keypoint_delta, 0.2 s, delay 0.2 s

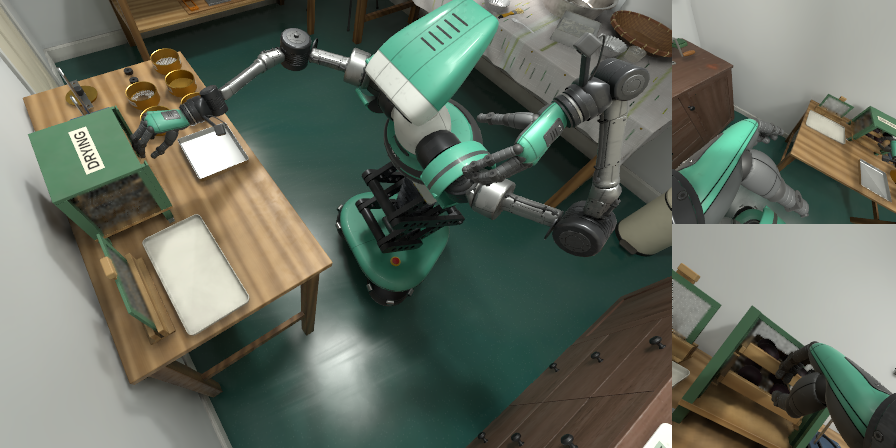R -440 738 628, -56 73 -40, -60 -68 -41, 17, tips 16 31 125, 24 63 125, 7 63 125, -10 41 66, -21 39 59. L 297 459 452, -67 63 38, 30 -24 92, 96, tips 15 12 123, 21 -106 124, 4 -106 125, -13 -107 122, -28 -104 102. Base. Camera 891, 7 86 50, 100 -8 0

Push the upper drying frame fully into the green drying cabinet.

R495503497500500500500500500t500500500m499499500r500500500l500500500 L499500499500500501500501501 B500500500
